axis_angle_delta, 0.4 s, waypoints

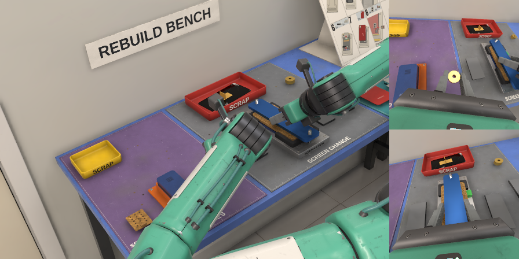R 582 15 49, 75 0 -66, 0 -100 0, 49. L 532 245 88, 69 -22 -68, -29 -96 1, 28. Base. Camera -119 690 719, 70 -41 -58, -56 -82 -11

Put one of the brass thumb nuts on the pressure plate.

right position: 0.0 0.0 -0.2; rotation: -0.16 -0.98 0.10 0.1; gripper: 3.9
left position: 0.0 0.0 0.0; gripper: 0.0
base: 0.0 0.0 0.0
